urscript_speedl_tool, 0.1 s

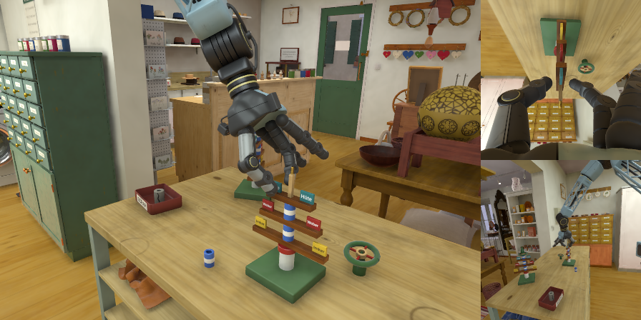R 77 226 579, 37 87 -32, 70 -3 72, 31, tips 0 -29 176, 30 123 159, 0 26 178, -30 124 157. Camera 431, 0 31 95, 100 -1 0

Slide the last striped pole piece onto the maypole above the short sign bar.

speedl(in_tool([0.074, -0.015, -0.147, 0.00, 0.00, 0.00]), a=5)
rq_move(202)
set_thumb([0.000, 0.000, 0.000])
set_index([0.000, 0.000, 0.000])
set_middle([0.000, 0.000, 0.000])
set_ring([0.000, 0.000, 0.000])
